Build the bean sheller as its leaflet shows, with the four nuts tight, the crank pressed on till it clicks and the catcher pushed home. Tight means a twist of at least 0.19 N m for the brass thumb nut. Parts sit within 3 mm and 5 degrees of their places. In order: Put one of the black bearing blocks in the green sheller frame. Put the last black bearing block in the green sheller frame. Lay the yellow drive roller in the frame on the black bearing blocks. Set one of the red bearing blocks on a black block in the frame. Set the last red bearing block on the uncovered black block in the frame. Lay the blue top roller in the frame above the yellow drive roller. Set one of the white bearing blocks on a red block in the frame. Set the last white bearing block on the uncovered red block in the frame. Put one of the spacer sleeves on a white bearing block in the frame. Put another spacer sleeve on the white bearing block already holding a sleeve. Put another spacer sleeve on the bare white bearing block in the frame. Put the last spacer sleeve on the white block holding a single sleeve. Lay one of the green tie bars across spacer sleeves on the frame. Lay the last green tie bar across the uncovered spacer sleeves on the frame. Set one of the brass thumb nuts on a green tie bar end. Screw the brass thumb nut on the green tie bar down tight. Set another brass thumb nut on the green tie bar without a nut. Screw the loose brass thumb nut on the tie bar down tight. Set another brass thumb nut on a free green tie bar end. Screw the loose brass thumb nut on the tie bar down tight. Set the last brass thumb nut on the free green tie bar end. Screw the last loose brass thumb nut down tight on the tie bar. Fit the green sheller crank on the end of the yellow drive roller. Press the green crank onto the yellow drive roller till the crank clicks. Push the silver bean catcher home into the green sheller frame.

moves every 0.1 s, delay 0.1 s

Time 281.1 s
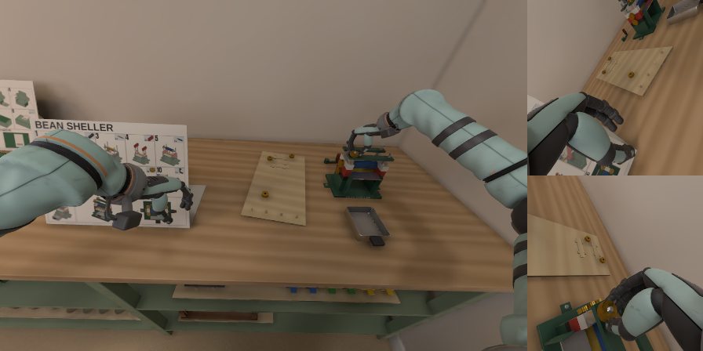C539 R578573377500600500455500590010t504528602i519553605m504548603e614548290 L456576314500600500456500410030t512482605i520439605m505439605e383559260

Rt513520492i498486495m501493497
R497497497t504506498i498494498m500498499
R498497498t499499500i499500500m499500500
Rt499498500i499501500m499501500
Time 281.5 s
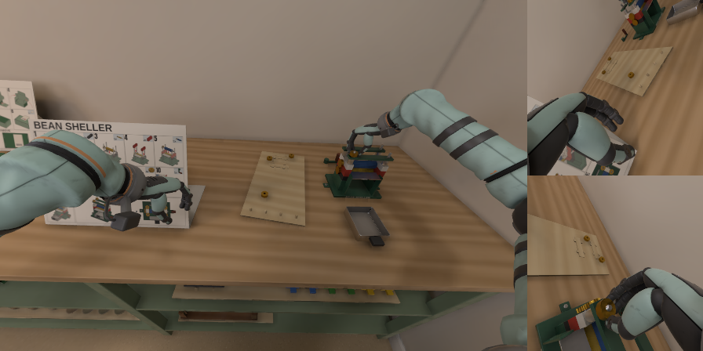C539 R578573377500600500456500590010t505528602i519554605m504548604e613548290 L455576313500600500456500410030t512482605i520439605m505439605e383559260

Rt500499500i500501500m500502500
Rt501498499i500502499m500502499
R500496499t502494500i500505499m500506499
R500487499t507488502i500510500m501513501
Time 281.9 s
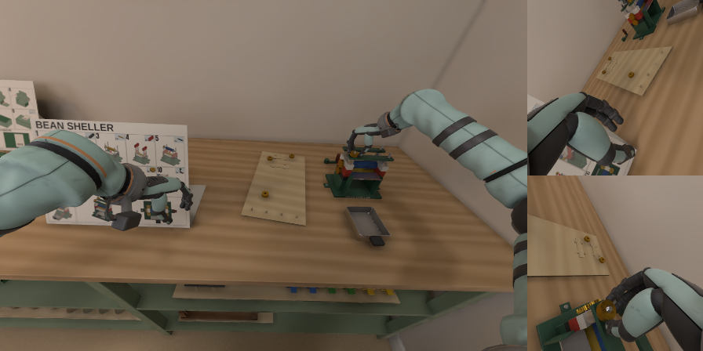C539 R579573378500600500456500590015t503526602i519556605m503551604e614548291 L456576314500600500456500410030t512482605i520439605m505439605e383559261

R497479498500501500500t508489502i501507500
R485476496500503500500t506494502
R471479494500504500500t503498501i501500500m501502501
R459489492500506500500t502500500
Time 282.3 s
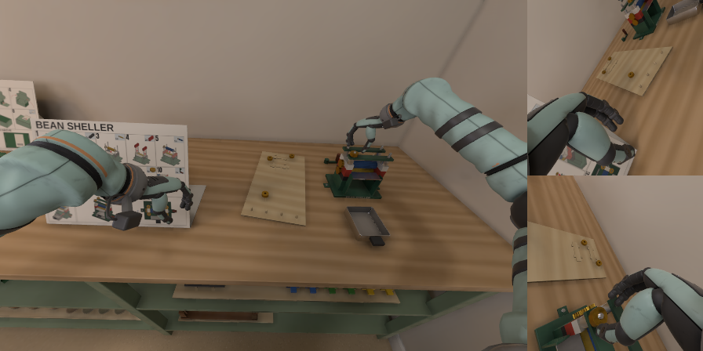C539 R576566377500600500457500590036t511515604i520564605m504563605e612546292 L456576314500600500456500410030t512482605i520439605m505439605e383559261

R452497491500507500500t501501500m501500500
R450500490501508500500
R449501490500508500500
R448501489500508500500
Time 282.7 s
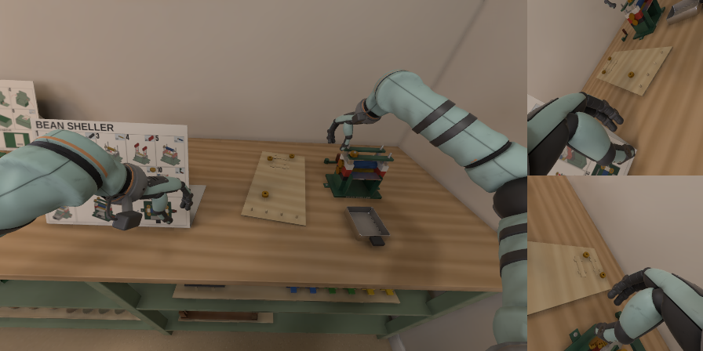C539 R557564374500600500467500594035t512515604i520563605m505563605e608544297 L456576314500600500456500410030t512482605i520439605m505439605e384559261

R449503490500508500500
R450507490500508501500
R452513490500508501500
R455520491500508500500
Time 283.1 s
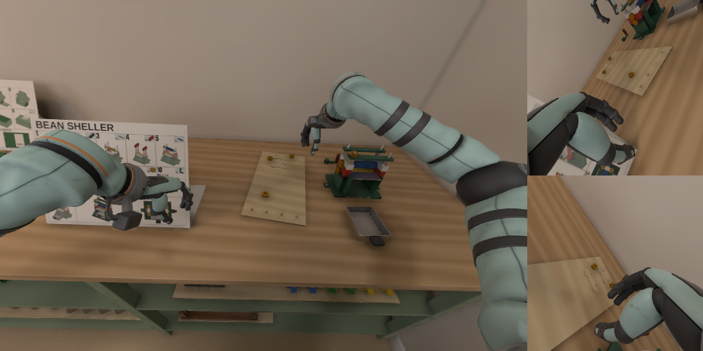C539 R535567370500600500479500598035t512515604i520563605m506563605e597544305 L456576314500600500456500410030t512482605i520439605m505439605e384559261

R459527492500508500500
R463533492501508501500
R468537493501508501500
R472539493500508500500
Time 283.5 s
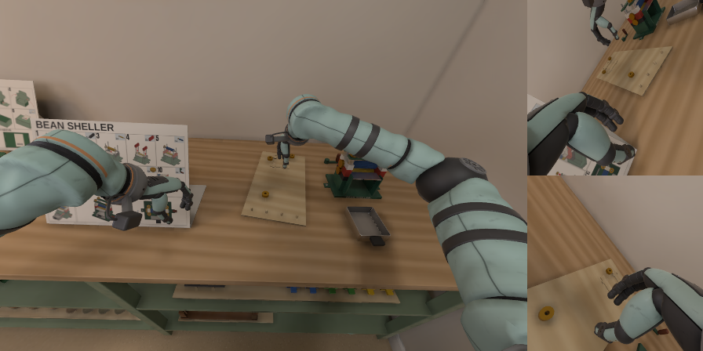C539 R516579367500600500491500600035t512515604i520563605m506563605e585549312 L456576314500600500456500410030t512482605i520439605m505439605e384559261

R475540494500506500500
R485537496500503500500
R496530498
R500516499
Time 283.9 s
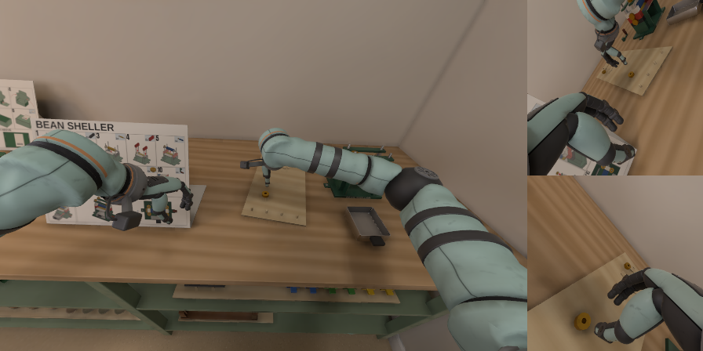C539 R506596365501600500500500600035t512515604i520563605m506563605e576557314 L456576314500600500456500410030t512482605i520439605m505439605e384559261

hold
R501499498
hold
R500500499
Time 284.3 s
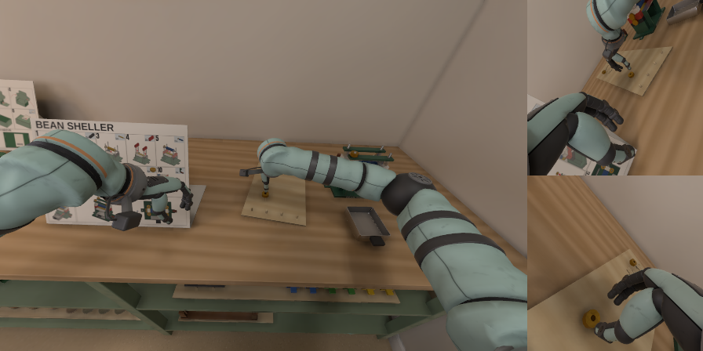C539 R506601365500600500500500600035t512515604i520563605m506563605e576560314 L456576314500600500456500410030t512482605i520439605m505439605e384559261

R500510499
R501520498
R501522498
R501518498
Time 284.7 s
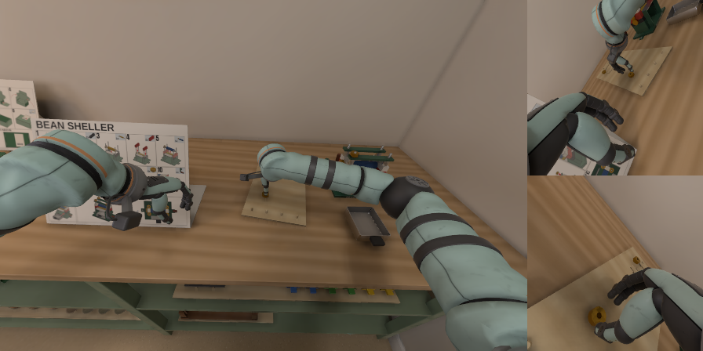C539 R506606365501600500500500600035t512515604i520563605m506563605e576562314 L456576314500600500456500410030t512482605i520439605m505439605e384559261

R500509499
R500502499
hold
hold
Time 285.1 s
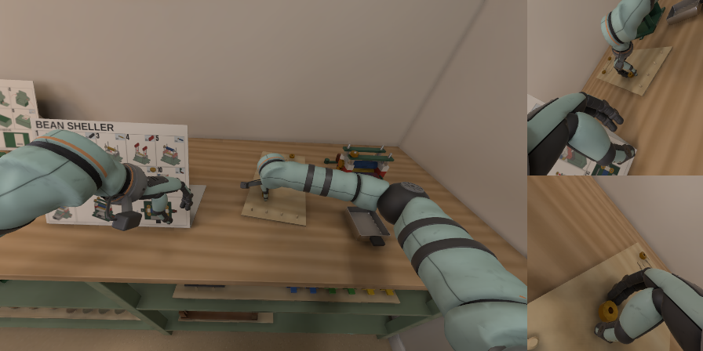C539 R506611365500600500500500600035t512515604i520563605m506563605e576565313 L456576314500600500456500410030t512482605i520439605m505439605e384559261

hold
hold
hold
R501498499
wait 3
R500499499500501500500t501505500i500496500m500496500
hold
R500498499i500496500m500496500
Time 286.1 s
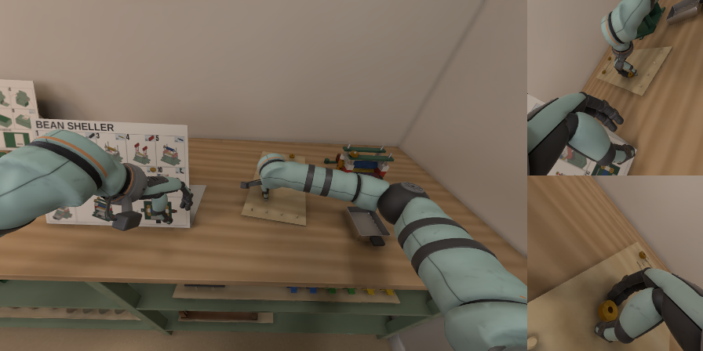C539 R506611365501600500501500600032t512517604i520561605m506562605e576565313 L456576314500600500456500410030t512482605i520439605m505439605e384559261

Rt500504500i500496500m500496500
Ri500496500m500496500
Rt500503500i500496500m500496500
Rt500504500i500496500m500496500
